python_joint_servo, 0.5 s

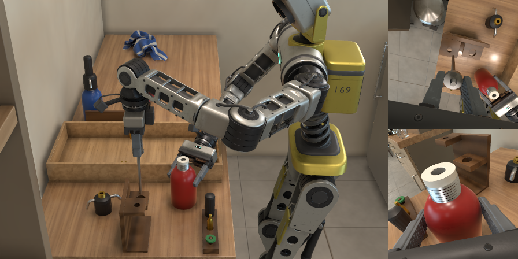R joints 36 15 -79 96 9 -24 -149, 384 175 94, 40 84 -36, 90 -43 0, 79. L joints 101 59 -85 84 -86 104 31, 479 360 321, 1 0 -100, 8 -100 0, 29. Torso joints 471. Base. Camera 241 1470 1070, 7 -85 -52, -100 -9 0
right.servo_j([0.620, 0.253, -1.387, 1.682, 0.151, -0.420, -2.597])
right.gripper.move(0.079)
left.servo_j([1.758, 1.022, -1.491, 1.471, -1.501, 1.813, 0.545])
left.gripper.move(0.029)
torso.move(0.471)
base.move(0.000, 0.000, 0.000)

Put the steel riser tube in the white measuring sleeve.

right.servo_j([0.621, 0.254, -1.387, 1.684, 0.153, -0.421, -2.597])
right.gripper.move(0.070)
left.servo_j([1.784, 0.957, -1.427, 1.800, -1.379, 1.847, 0.961])
left.gripper.move(0.025)
